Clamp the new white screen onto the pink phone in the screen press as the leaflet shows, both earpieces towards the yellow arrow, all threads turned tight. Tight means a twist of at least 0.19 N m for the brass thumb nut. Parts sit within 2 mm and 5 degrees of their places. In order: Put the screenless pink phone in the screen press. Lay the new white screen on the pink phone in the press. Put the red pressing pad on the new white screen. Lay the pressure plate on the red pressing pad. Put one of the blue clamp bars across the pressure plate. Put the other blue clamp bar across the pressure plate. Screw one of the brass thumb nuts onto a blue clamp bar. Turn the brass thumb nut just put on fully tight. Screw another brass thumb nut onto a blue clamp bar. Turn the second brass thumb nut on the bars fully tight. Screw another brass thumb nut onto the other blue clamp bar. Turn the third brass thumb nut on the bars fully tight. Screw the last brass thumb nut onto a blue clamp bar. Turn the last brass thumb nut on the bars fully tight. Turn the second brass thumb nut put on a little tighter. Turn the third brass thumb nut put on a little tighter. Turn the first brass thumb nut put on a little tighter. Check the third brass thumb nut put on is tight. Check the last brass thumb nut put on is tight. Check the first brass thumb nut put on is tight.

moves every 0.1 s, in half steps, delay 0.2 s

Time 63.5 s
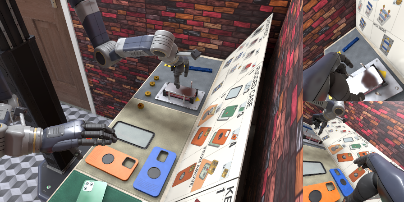C541 R457620347551585516581447525096t515488623i521606624m504606625r487607622l472604602e374623387 L525633437509600496455500410046t515495622i515411623m506457574r490460566l479460559e450613458

Lt500500499
Lt501500500
Lt500501500i500499500m500500501
Lt501504502i502495502m499499512
Lt500509502i505489502m499490532
Lt500514501i506489502m499461547
Lt500511500i506490500m501440538
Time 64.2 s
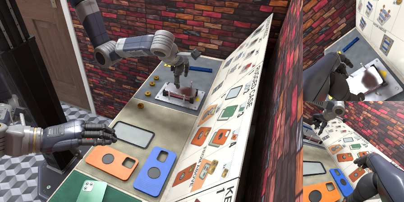C541 R457620347551585516581447525096t515488623i521606624m504606625r487607622l472604602e374623387 L525633437508600496455500410048t515496623i515410624m506457577r490460566l479461560e450613458

Lt500508499i504493499m501454520
Lm501473502
Lm500489499
hold
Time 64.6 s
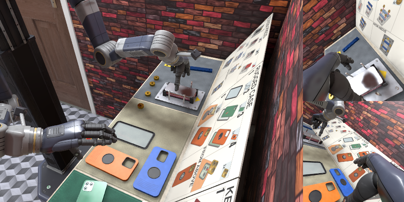C541 R457620347551585516581447525096t515488623i521606624m504606625r487607622l472604602e374623387 L525633437508600496455500410096t515511623i523395624m506402626r490460566l479461560e450613458

L502490511499498494500t500493501i500508501m500510500
L509474526498498486500t500489501i500512501
L520466545496498475500t500486501i500513501m500513500
L527466566493496461500t500487500i500511500m500512500
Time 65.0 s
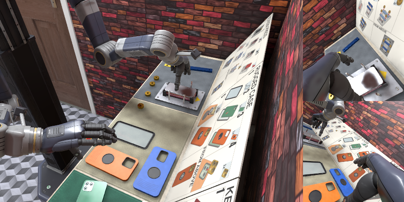C541 R457620347551585516581447525096t515488623i521606624m504606625r487607622l472604602e374623387 L526632439511599496456501410093t515508624i523399625m506401625r490460566l479461560e449614459

L533474582490494452500t500488500i500512500m500512500
L535480586489492449500t500487500i500511500m500512500
L540486586490492459500t500487500i500511500m500512500
L542492586493492475500t500489500i500511500m500505500
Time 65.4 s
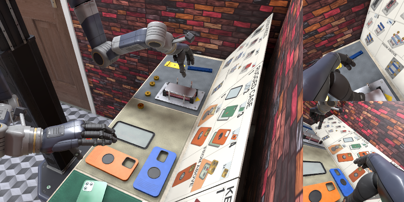C541 R457620347551585516581447525096t515488623i521606624m504606625r487607622l472604602e373623387 L533625453541591491461508408062t515492624i523414626m506417625r490460566l479461560e441620470

L545500585496490495500t500497500i500505500m500505500
L546510584500490517500t500498500i500505500m500503500
L547524579504490537500t500501500i500501500m500501500
L546542571506492551500t500494499i500504499m500502499r500500499l500500499
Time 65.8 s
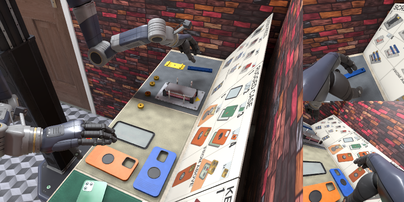C541 R457620347551585516581447525096t515488623i521606624m504606625r487607622l472604602e373623387 L544624472552585490468509406042t515482624i523425626m506425625r490460566l479461560e443619472

L539558556508494555500t500497500i500501500m500501500r500499500l501500500
L529570539509496553500t500495499i500503499m500503499
L516570523507496542500t500501500i500499500m500499500r500500501
L505556511504498525500t500501500m500500501
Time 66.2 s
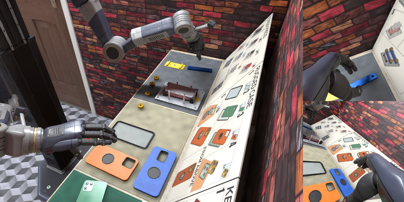C541 R457620347551585516581447525096t515488623i521606624m504606625r487607622l472604602e373623387 L551633485522597496471502404036t515479624i523428625m506427625r490460565l479461559e458613469

L499534504502500511500
L497514500
hold
hold
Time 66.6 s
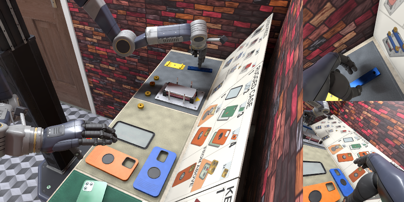C541 R457620347551585516581447525096t515488623i521606624m504606625r487607622l472604602e374623387 L553646489500600500472500404036t515479624i523427625m506427625r490460566l479461560e467607469

hold
hold
hold
L498498499
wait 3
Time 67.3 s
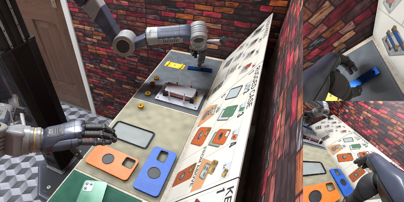C541 R457620347551585516581447525096t515488623i521606624m504606625r487607622l472604602e374623387 L553646488500600500472500404036t515479624i523427625m506428626r490460566l479461560e467607469

L499512502
L499524502500498500500
L499526502
L500520500
hold
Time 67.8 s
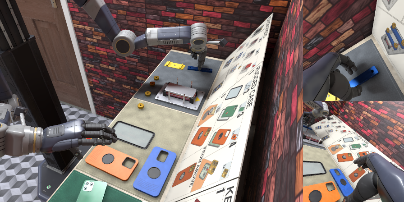C541 R457620347551585516581447525096t515488623i521606624m504606625r487607622l472604602e374623387 L553650488500600500473500404036t515479624i523427625m506428626r490460566l479461560e467607470

L497502500
hold
hold
Lt500497500i500503500m500505499
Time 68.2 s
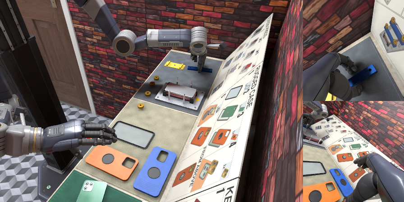C541 R457620347551585516581447525096t515488623i521606624m504606625r487607622l472604602e374623387 L553652488500600500473500404036t515479624i523427625m506428626r490460566l479461560e467607470

Lt500496500i500504500
Lm500505499
Lt500496500i500504500m500504500
Li500504500m500504500
Lt500497500
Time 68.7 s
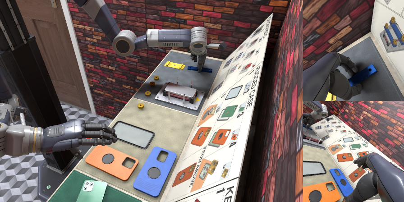C541 R457620347551585516581447525096t515488623i521606624m504606625r487607622l472604602e374623387 L553652488500600500473500404027t515475624i523431625m506433625r490460566l479461560e467607470

Lt500497500i500504500m500504500
Lt500497500i500504500m500504500
Lt500496500
Lt500501500i500504500m500499500
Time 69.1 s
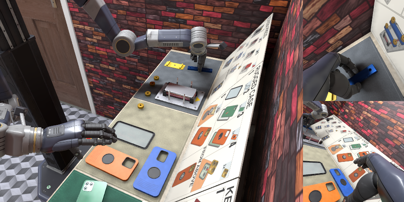C541 R457620347551585516581447525096t515488623i521606624m504606625r487607622l472604602e374623387 L553652488500600500473500404020t515472624i523436625m506437625r490460566l479461560e467607470

Lt500499500i501500500m500501500
Lt500495499i500501500m500503499r500500499
Lt501489498i500503499m500505499r500500497l500500498
Lt501487497i499505499m500506498l500500497
L497498500r500500497
L497488500i499506498m500507497r500500497l501500497
